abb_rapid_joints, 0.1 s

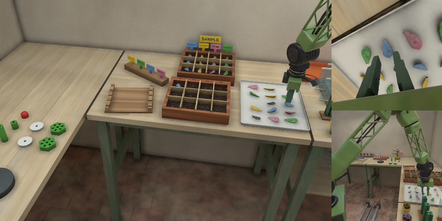R joints 13 40 115 -12 18 133, 776 -185 38, 9 -9 -99, -70 71 -13, 26. Torso joints 622. Base. Camera -31 787 831, 72 -35 -60, -43 -90 1
MoveAbsJ [13.3,40.4,115.5,-11.8,18.2,133.2], vmax, fine, tool0;
g_MoveTo 26.5;
Set_torso [622.3];
Set_base [0.0,0.0,0.0];

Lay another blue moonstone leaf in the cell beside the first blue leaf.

MoveAbsJ [13.3,40.7,115.5,-12.1,17.9,133.4], vmax, fine, tool0;
Set_base [0.1,0.1,0.0];
